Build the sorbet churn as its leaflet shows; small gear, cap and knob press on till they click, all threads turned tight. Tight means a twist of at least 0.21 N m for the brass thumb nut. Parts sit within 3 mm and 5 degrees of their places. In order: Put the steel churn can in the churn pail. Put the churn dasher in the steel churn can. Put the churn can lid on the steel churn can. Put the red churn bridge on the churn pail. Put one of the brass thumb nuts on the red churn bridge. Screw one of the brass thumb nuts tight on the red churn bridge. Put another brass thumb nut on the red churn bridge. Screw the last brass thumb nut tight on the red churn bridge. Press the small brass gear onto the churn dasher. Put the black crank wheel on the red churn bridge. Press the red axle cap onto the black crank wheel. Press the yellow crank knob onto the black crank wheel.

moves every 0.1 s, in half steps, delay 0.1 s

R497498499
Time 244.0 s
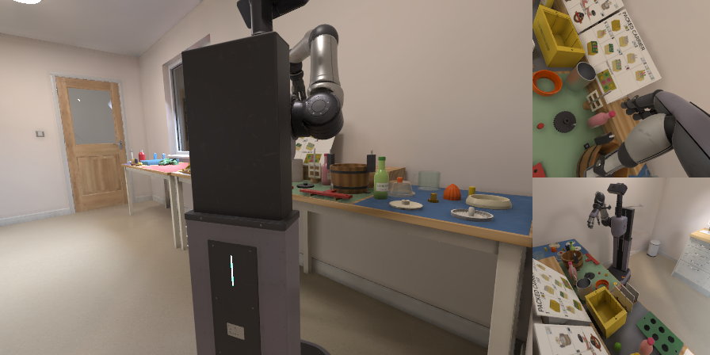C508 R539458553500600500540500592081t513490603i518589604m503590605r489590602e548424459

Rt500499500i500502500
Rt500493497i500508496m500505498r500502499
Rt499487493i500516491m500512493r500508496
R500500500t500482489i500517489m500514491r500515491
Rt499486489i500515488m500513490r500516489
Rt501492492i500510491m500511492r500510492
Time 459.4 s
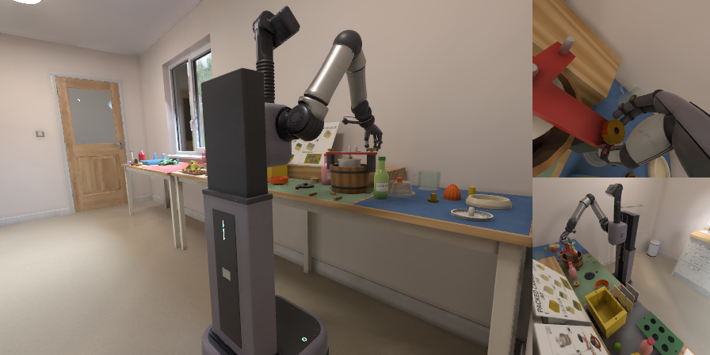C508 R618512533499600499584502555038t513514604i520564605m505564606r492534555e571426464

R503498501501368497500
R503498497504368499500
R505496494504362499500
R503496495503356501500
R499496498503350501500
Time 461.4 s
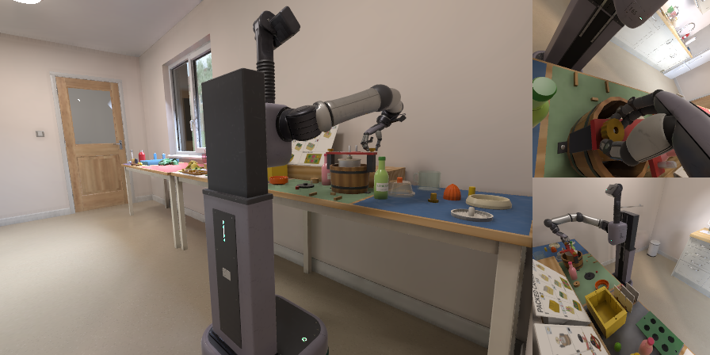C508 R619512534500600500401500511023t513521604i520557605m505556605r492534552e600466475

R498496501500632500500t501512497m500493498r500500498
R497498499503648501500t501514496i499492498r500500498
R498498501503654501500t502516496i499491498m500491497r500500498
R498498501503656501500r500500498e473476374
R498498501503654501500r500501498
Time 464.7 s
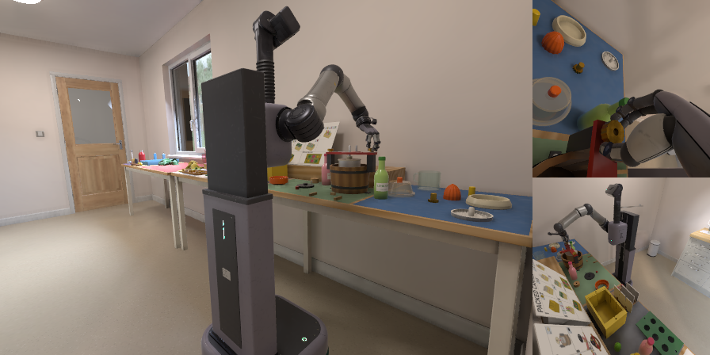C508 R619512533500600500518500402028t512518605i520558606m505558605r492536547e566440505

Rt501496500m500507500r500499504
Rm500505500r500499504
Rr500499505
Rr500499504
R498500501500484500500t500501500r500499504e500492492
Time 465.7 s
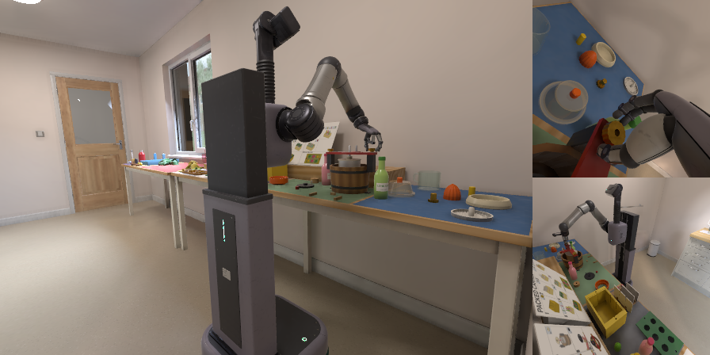C508 R619512533500600500562500422037t513515605i520564606m505565605r492533555e562434501

R496498501500344500500e493444395
R494498502500344500500
R494498502500344500500
R494498502500344500500e566498356
R495498504500346500500
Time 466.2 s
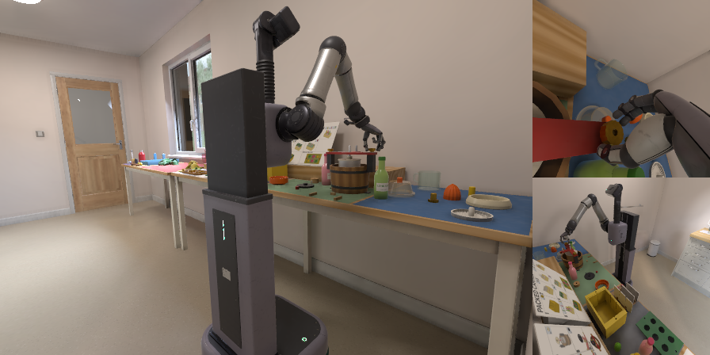C508 R619512533500600499598501522037t513515605i520564606m505565605r492533555e563423477

R497500503502354499500
R497500503502362499500
R499500503502366499500e637660342
R500498500502368499500
R503496497502366499500
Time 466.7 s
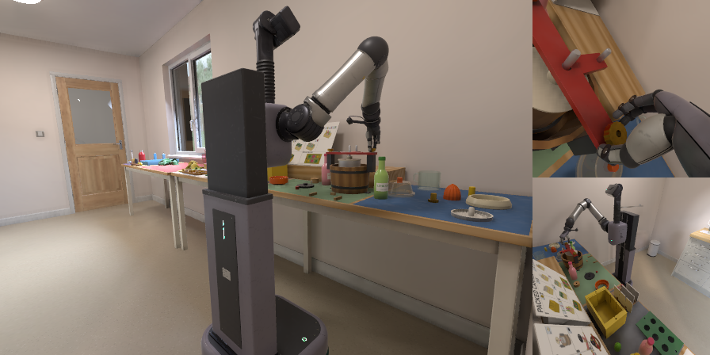C508 R618512534499600498541502591037t513515605i520564606m505565605r492533555e587444447

R505496494504362499500
R503496497504356499500
R499496498504350501500
R498496501504344501500
R497498503503342503500
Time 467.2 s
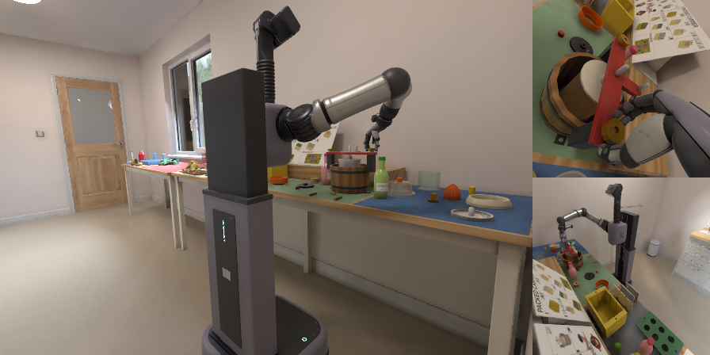C508 R619512533501600498461502592037t513515605i520564606m505565605r492533555e597460447

R495498504503342503500t500502500i499498500m500499500
R494498502503342503500t500507499i499496499m500496499r500500499
R494498502503362501500t500505500i500494500m501495500r500500501
R494498502501406502500t500504500i500495500m501495500
Rt500503500i500496500m500496500r500500501
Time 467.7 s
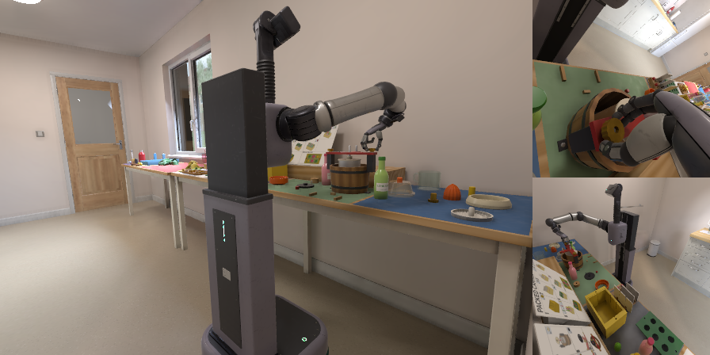C508 R619512534500600501401500513028t513520604i520559605m506560605r492533556e599465474

R496498499t500499500i500497500m500495500
Ri500500499m500495500
Rt500501500i500499500m500500499
Rt500508499i500497500m500498499r500500499
Rt501515497i499493499m500496498r500500497
Rt502518495i499491498m500493498
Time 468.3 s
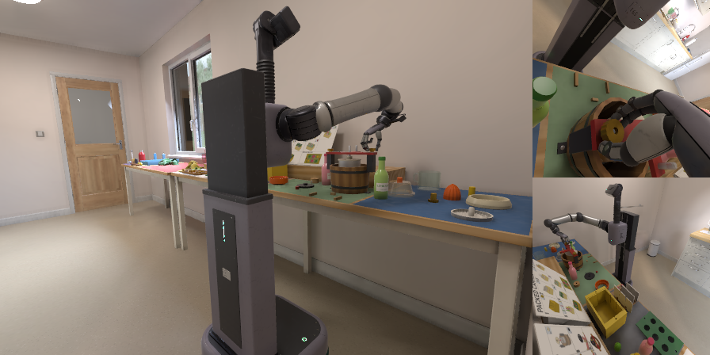C508 R619512534500600500400500504025t513520605i520558606m505557605r492534555e599466477

Rr500500497
R498498501499520498500t502517495i499490497m499491497r500500498e504504478
R497498499499562498500r500500498
R497498499499606498500r500500498
R497498499502636499500m500493497r500500498
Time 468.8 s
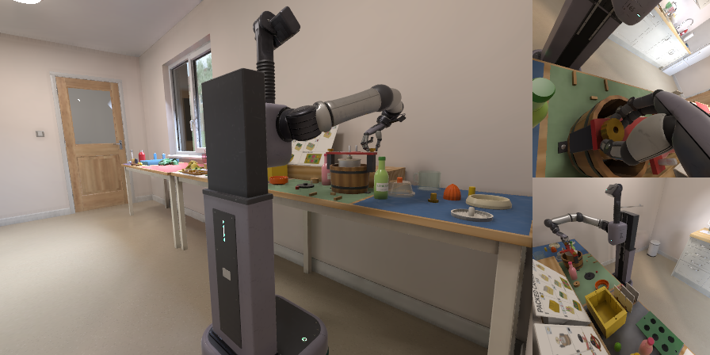C508 R619512534501600500402501519023t512521604i520557605m505556605r492534551e600465471

R497498499503650501500
R498498501503656501500r500501498
R498498501503656501500e473476379
R498498501503654501500
R496498501504650501500t504517496m500492498r500501499
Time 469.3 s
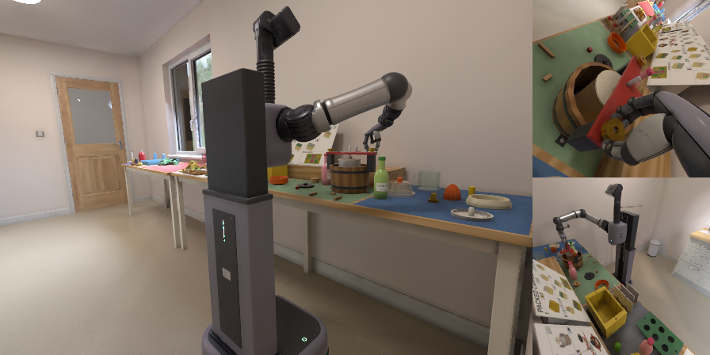C508 R619512534501600498460502592022t511522604i521557605m505556605r492534549e597460447

R495498504504642501500
R495498504504636499500
R494498502504632499500t504518495m500493498r500501499
R496498499504630499500
R497498499504634499500
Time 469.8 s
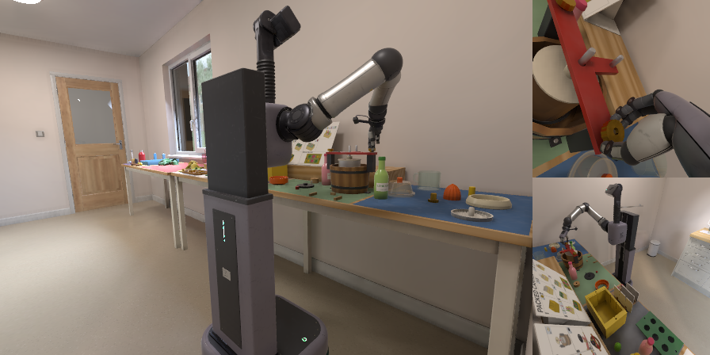C508 R619512534500600498541502591023t511520605i520555605m505555605r492536548e587444447

R499498498502642499500
R499498498501650497500
R500498500499656496500e402476663
R498498501499658496500
R498498501499658496500e466530626
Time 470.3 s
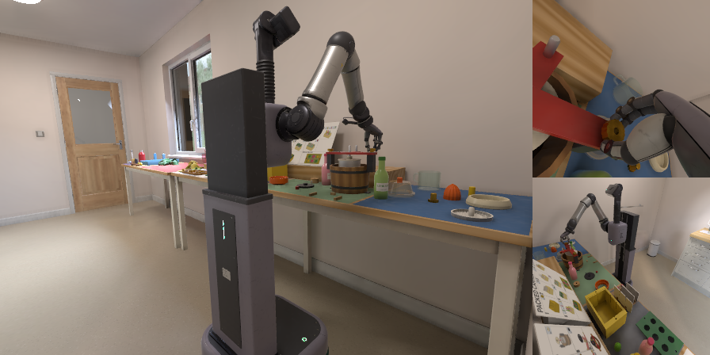C508 R619512533499600500597501522023t512521605i521556605m505556605r492536547e563424476

R496498501499658498500
R497498503499656498500
R497500503498656501500e527572594
R495500504498656501500
R495500504498632501500t505519494i498493498
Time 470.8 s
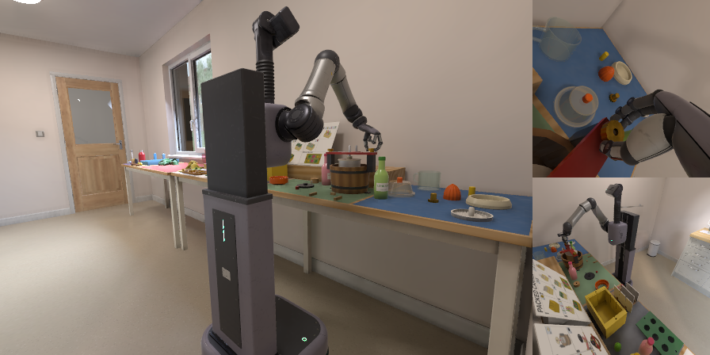C508 R619512533500600501569500428023t512520605i520555605m505555605r492536547e560431498

R495498504498588501500
hold
hold
hold
R498498501
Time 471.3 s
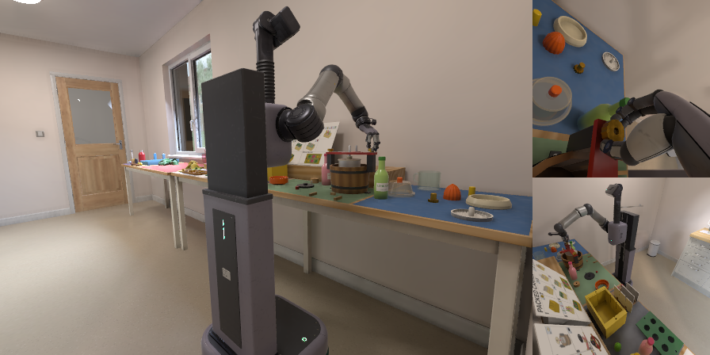C508 R619512533501600500518500402023t513521604i520556605m505556605r492536547e565440506

hold
Rt502509498i499496499m500496499
Rt499500500i500499500m500499500
Rt500498500i500501500m500501500
Rt500498500i500503500m500503500
Rt501497500i500504500m500504500
Rt500495500i500506500m500507500r500499502
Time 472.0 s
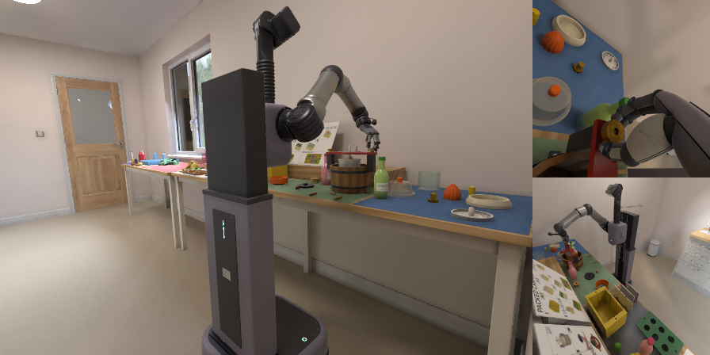C508 R619512533500600500518500402028t513518604i520559605m505559606r492536547e565441506

Rt500496500r500499504
Rt500498500m500503500r500499504
Rr500499505
Rr500499504
R498498501500476500500r500499504
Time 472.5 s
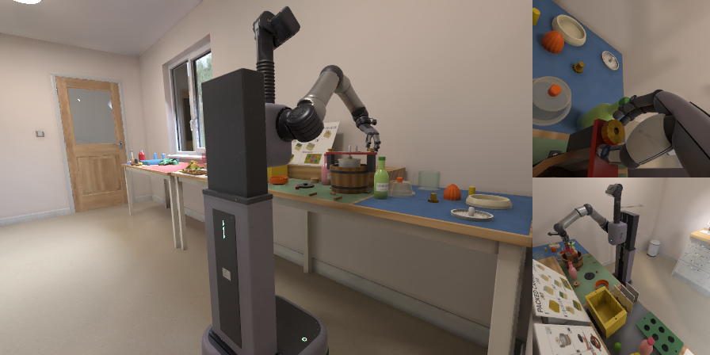C508 R619512533500600500518500402038t513514604i520564605m505564606r492534553e565441506

R498498501500434500500e479462473
R498498501500390500500
R497498499500362500500
R497498499500348500500e466428418
R496498501500344500500
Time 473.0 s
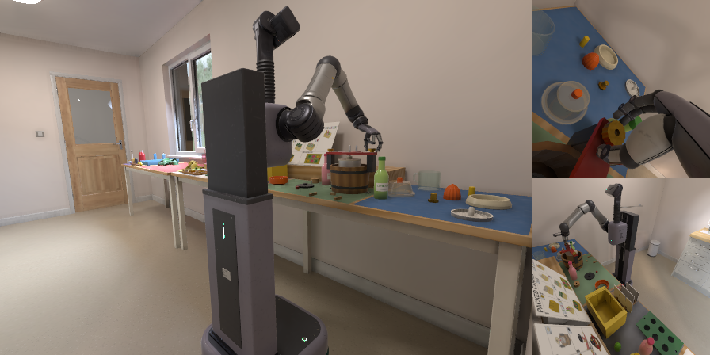C508 R619512533500600500572500431038t513514605i520564605m505564606r492534556e560431498

R496498501500344500500e496446392
R495498504500344500500
R492498502500344500500
R492500502501342502500e574502349
R494500502503346501500e610538328
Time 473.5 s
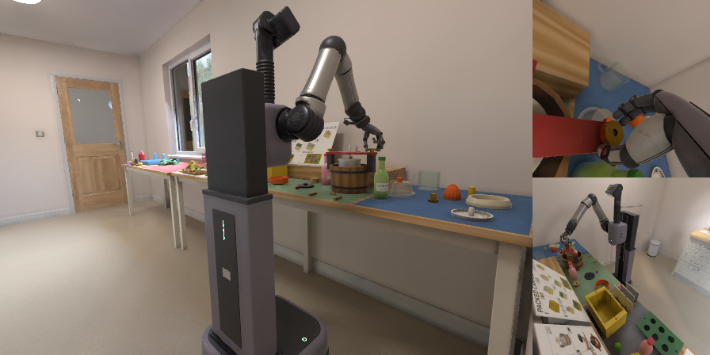C508 R619512533500600499596501526038t513514605i520564605m505564606r492534556e563423476

R497500503502354499500
R499498503504362499500
R501498504501368497500e636668346
R502496499502370499500
R505496496502366499500
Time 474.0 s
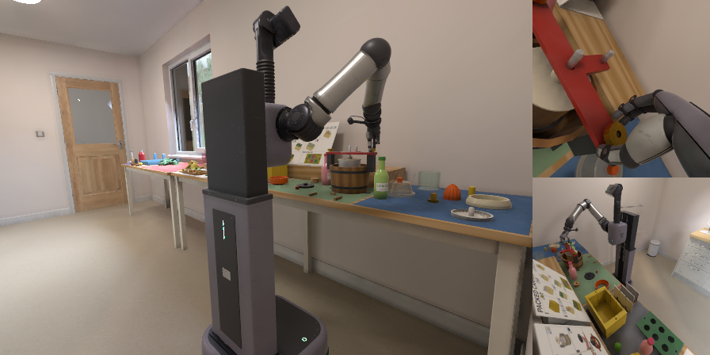C508 R618512534499600498537502593038t513514605i520564605m505564606r492534556e588445446

R505496494502360499500
R501496496504352501500
R499498498504346501500
R498498501505344503500
R497498503505342503500t500501500i500499500m500498499
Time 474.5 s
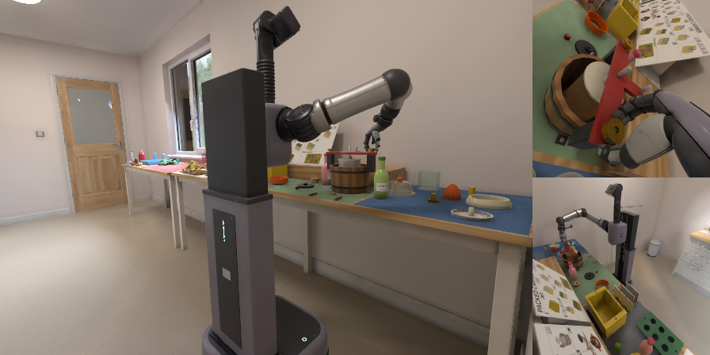C508 R619512533500600498456502590038t513514605i520564605m505564606r492534556e597461448

R495498504503342503500t500503500
R492498502503342501500t500509499i500496500m500495499r500500499
R492498502503370501500t500505500i500495500m500495500r499500500
R494496502501414502500t500504500i500495500r499500500
Rt500498500i500495500m500496500r500500501
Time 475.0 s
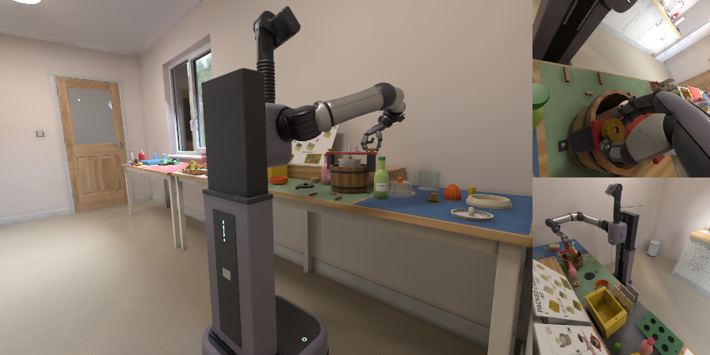C508 R619512534500600501400500509027t513520604i520559605m505559605r491534555e599465475

Ri500495500m500496500r501500500
R497498499i500500499m500496500
Ri500498499m501500500
Rt500507499i499495499m500498499r500500499
Rt501512498i499492499m500495498r500500497
R498498501499528498500t500507499i499495499m500497499e506502471
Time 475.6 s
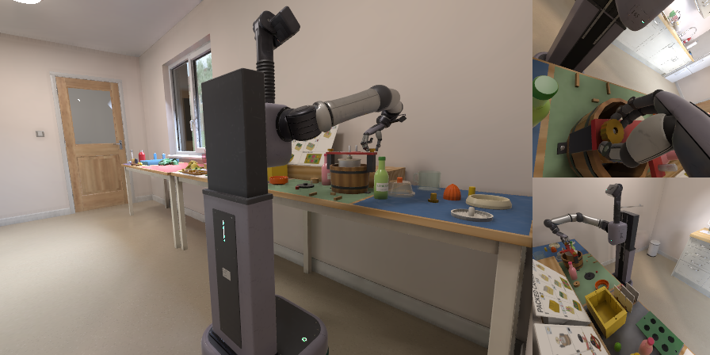C508 R619512534499600500400499502025t513520604i520557605m505556605r492534555e599466477

R498500501499572498500t501508499i499494499m500496499
R500498500499616498500t501509498i499493498r500500498
R500498500500642500500t502511497i499492498m500495498r500500498
R500498500503654501500t502513497i499491498m499494498r500500498
R500498500503658501500t502514496i499490497m499493497r500500498
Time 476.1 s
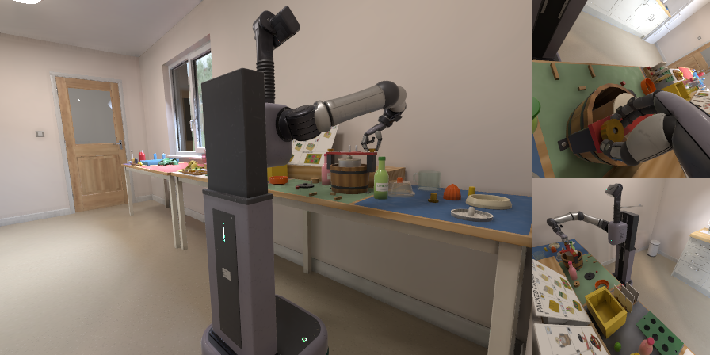C508 R619512534501600499416502554023t512521604i520557605m506556605r492534551e600463460

R497498499504656501500m499492497r500500498e470474377
R498498501504654501500t502514496r500500498
R496498501504650501500r500501498
R495498504504642501500
R494498502504636501500
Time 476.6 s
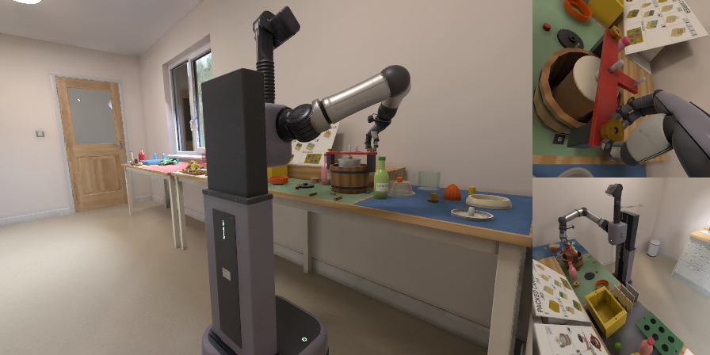C508 R619512534501600498492502600022t512521604i521557605m505555605r492534548e595457444

R496498501504632499500t503515496m500494498r500501499
R497498499504632499500e370336633
R497498499502638499500
R499498498502646499500
R499498498501652497500e378448674
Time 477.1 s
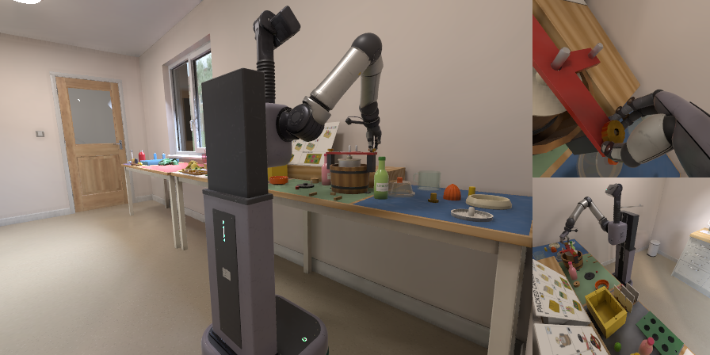C508 R619512534499600499578501563022t510520604i520555605m504555605r492535547e571426466

R497498499501658496500
R498498501499658496500e443516639
R496498501499660496500
R497498503499658498500t504517496r499501500e495552613
R495500504498658501500
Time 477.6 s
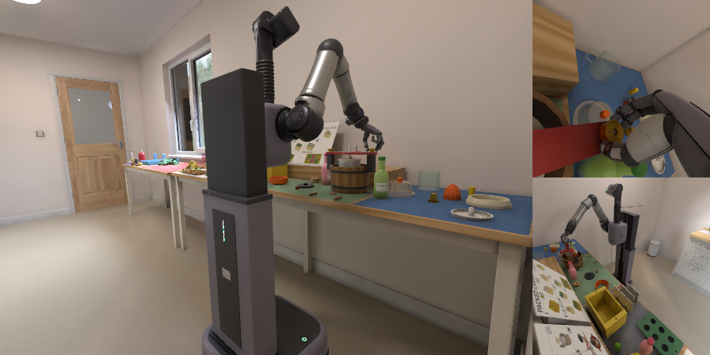C508 R619512533500600501594500466023t512519604i520555605m505554604r492536547e559427492

R495500504498658501500i498493498m501496498
R495500504499656503500e548582575
R493500504498624501500
R495500504499580503500
Rt507517496
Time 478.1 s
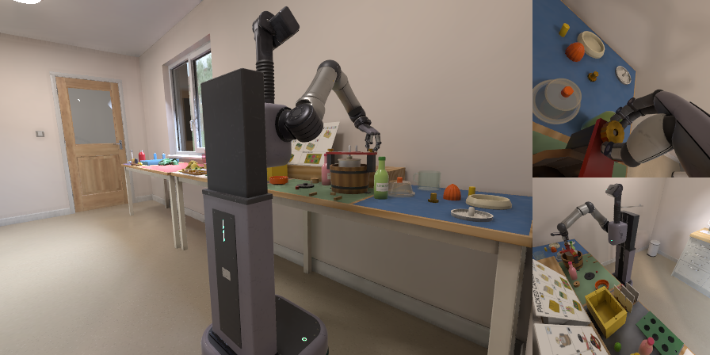C508 R619512533501600500532500405023t510520604i519555605m506555605r491536547e564438504

hold
hold
hold
Rt505514496m499494498
Rt502507499i500496499m500497499
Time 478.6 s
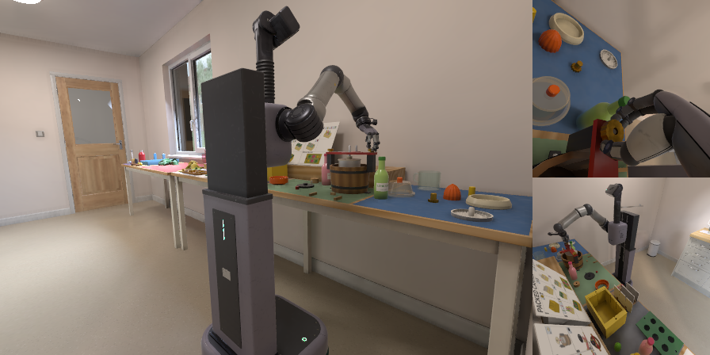C508 R619512533500600500515500401023t512520604i520556605m506555605r491536547e566441506

Rt500499500i500501500m500501500
Rt500498500i500502500m501502500
Rt500497500i500503500m500503500
Rt501497500i500504500m500504500
R496500501500500500500t501496500i500505500m500506500r500499503
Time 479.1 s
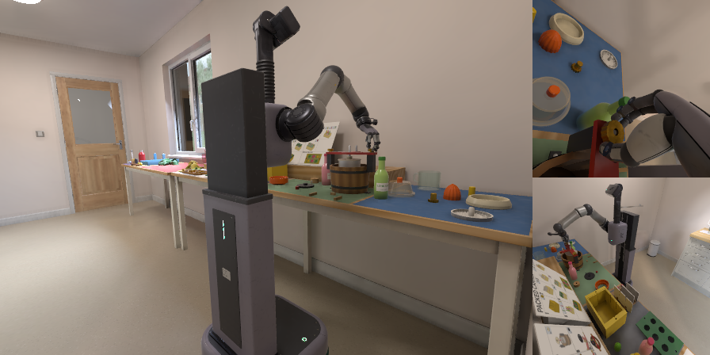C508 R619512533500600500515500401029t512517604i520559605m506558605r491536547e566441506

Ri500504500r500499504
Rr500499504
Rr500499504
R498498501500498500500r501499504
R498498501500466500500r501499504
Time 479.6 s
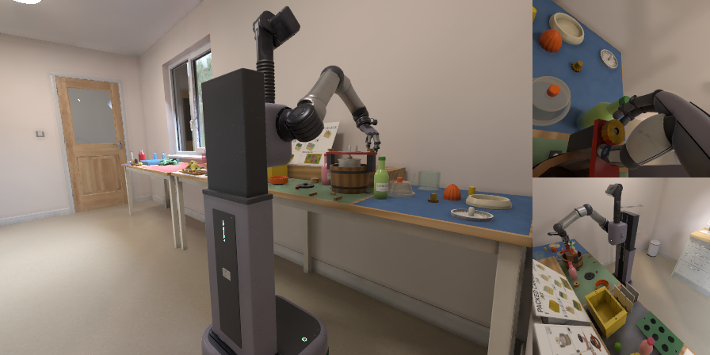C508 R619512533500600500515500401037t512514604i520564605m506564605r491535552e566441506

R498498501500422500500
R497498499500382500500e457434450
R497496499500358500500
R497496499500346500500
R496498501500342500500e480436403
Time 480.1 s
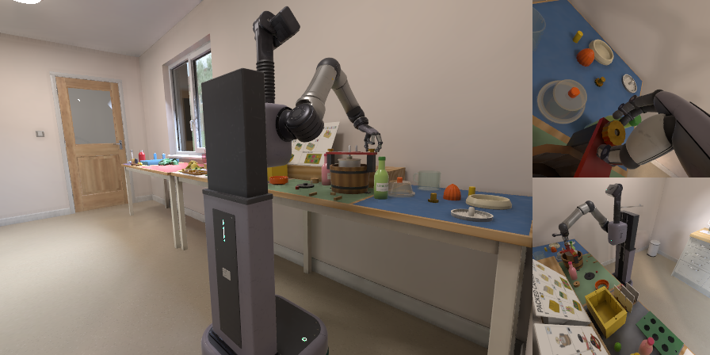C508 R619512533500600500559500419037t512514604i520564605m506564605r492534556e561433501

R494498502500342500500
R495498504500342500500e521462380
R495498504500342500500t500501500
R495500504502342499500
R494500502502348499500
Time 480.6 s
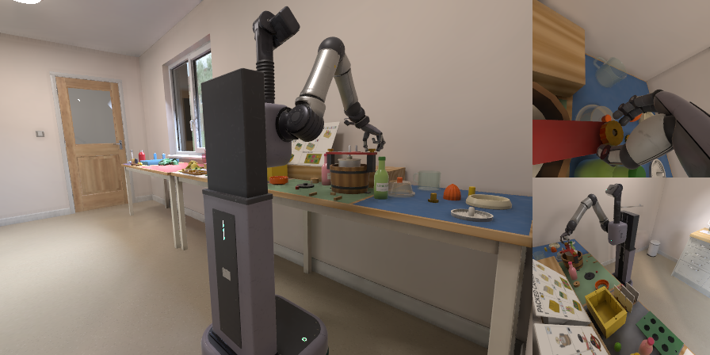C508 R619512533500600499598501520037t512514604i520564605m506564605r492534556e564424475

R494500502502358499500
R497498503502366499500e646636323
R501498502502370499500
R504496499502370499500
R505496496502366499500
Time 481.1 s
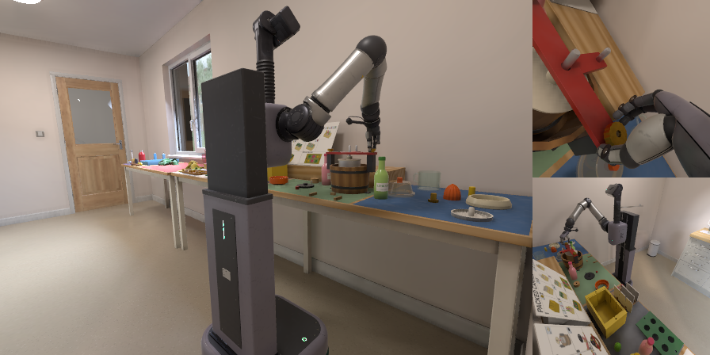C508 R618512534499600499551501586036t513515604i520564605m506564605r492534556e584439450

R503496495504358499500
R501498496504352501500
R499498498504346501500
R498498501504342501500
R495498504504340501500t500502500i500498500m500499500
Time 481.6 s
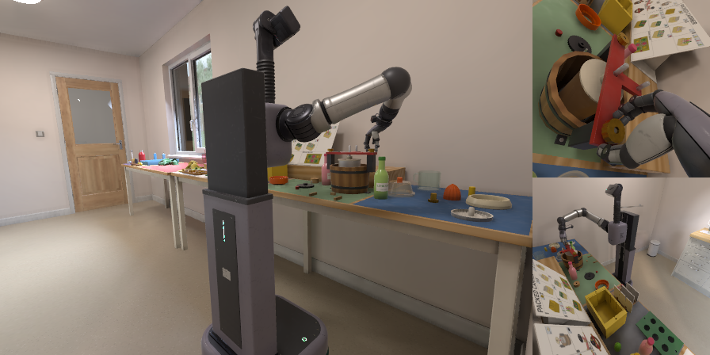C508 R619512533500600498463502593036t513515604i520564605m506564605r492534556e597461448

R495498504503340503500t500505500m500498500e514530644
R495498504501342502500t500501500i500499500m499500500
R494498502501374502500t500504500i500495500m500496500
R494498502501418502500t500504500m500496500
Ri500495500m500496500
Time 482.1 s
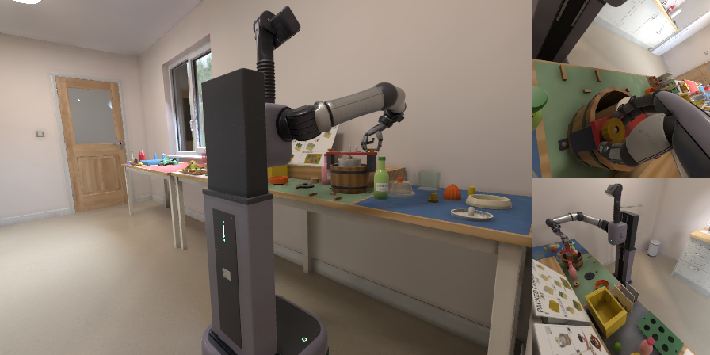C508 R619512534500600500402500518032t513518604i520561605m505562605r492534556e600466473

Rt500501500i500499500m500496500
Rt500499500m500496500
Rm500498500
Rt501511498i499495499m500497499r500500499
Rt502521494i499490497m499492497r500500497
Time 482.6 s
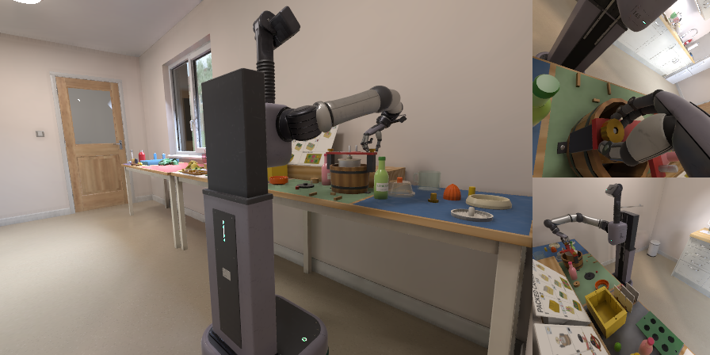C508 R619512534499600501400499501027t513518605i520558605m505557605r492534556e599466477

Rt503529489i498485495m499488494
Rt503527490m499488495
R496498499499534498500t503527490i498485496m500488495r500500498
R497498499499582498500t503522493i499487497m500491497r500500498
R497498499499626498500t503519494i499489497m501493497r500500498
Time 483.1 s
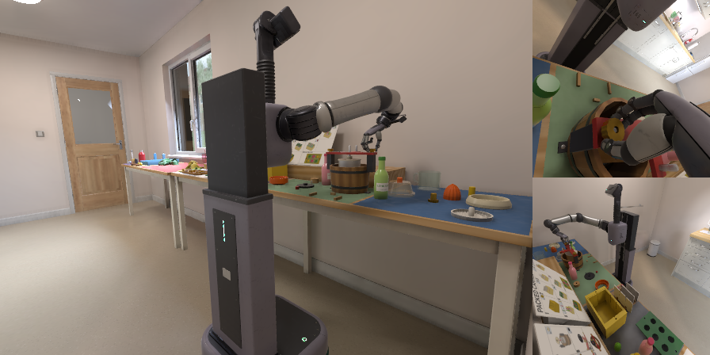C508 R619512534500600500400500507022t512522604i520557605m504555604r492534552e600466474

R497498499500652500500r500500498e501486355
R497498499501662502500t504522492i498487496m500490496r500500498
R497498499503666501500t505525491i497486496m499489496r500500498
R498496501504660501500t505527490i497485495m499488496r500501498
R496496501504652501500
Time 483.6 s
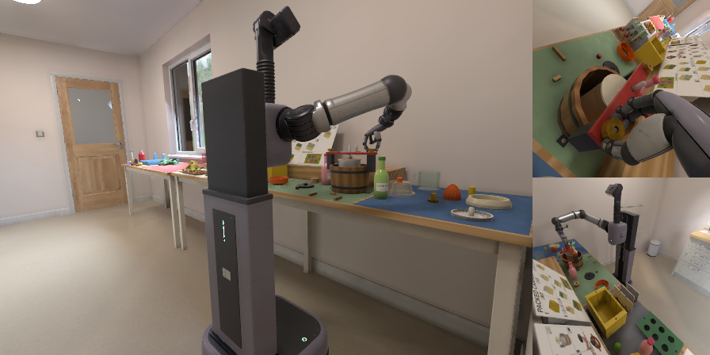C508 R619512534501600498441503581022t511522604i521557605m505556604r492534549e599463453

R496498501506644500500
R495498504506636500500r499501499
R495498504504632501500
R496498501504630501500
R496498501502628499500
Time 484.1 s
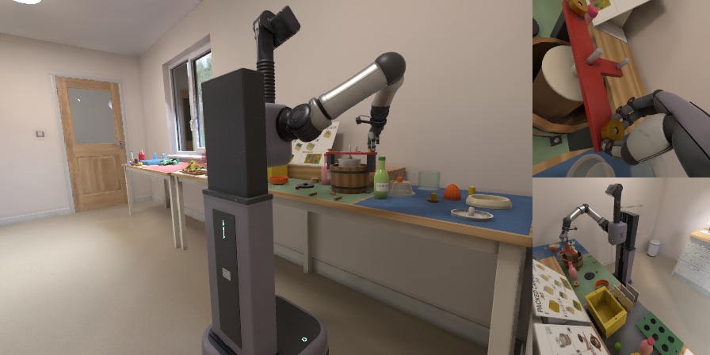C508 R619513533500600499532501595021t511521604i520556605m504555604r491536547e590447445

R498496501501632497500e359370665
R500496500499642498500t508528490
R500498500501652497500
R500498500501662496500
R499498503499666496500e444518643
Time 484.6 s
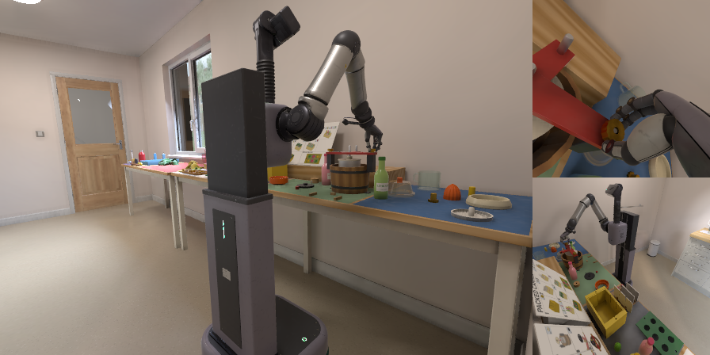C508 R619512533498600500597502526021t511522604i520556605m504555604r491536547e562424479

R497498503499666496500
R497498503499666498500t506529488m501492496e502558615
R497498503498666501500
R495498504498656501500
R495498504498614501500
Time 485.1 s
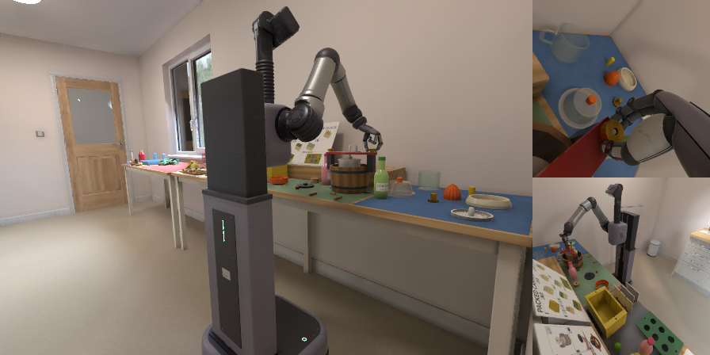C508 R619512533500600501568500427022t509521604i520555605m505555604r491536547e561433500

hold
Rt511528489m499488495
hold
hold
Rt513528489
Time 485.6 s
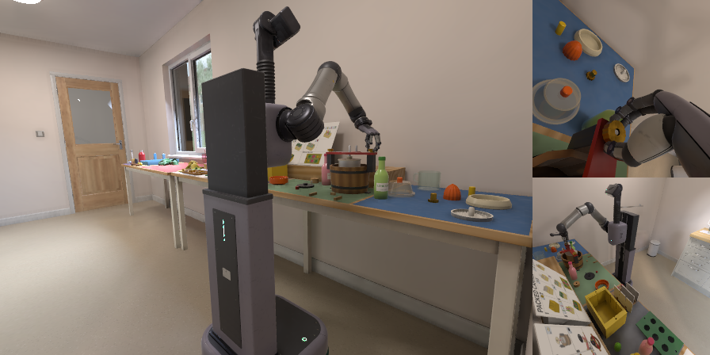C508 R619512534501600500536500407021t508522604i521554605m505557605r491536547e563437504

R494498500499508503500
R494498500499528503500
R494498500499544503500e524526511
R494498500501542502500t513528489
hold
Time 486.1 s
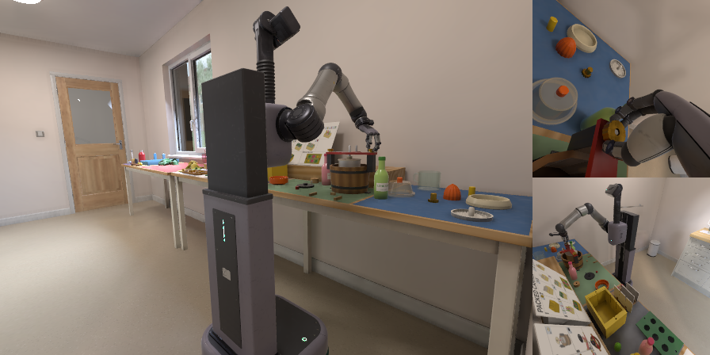C508 R619512534501600500523500403021t510522604i521554605m505557605r491536547e565440506

hold
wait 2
Rt512527489
Rt506514497i498494498m500494498
Rt500499500i500501500m500500501
Rt500498500i500502500m500501500
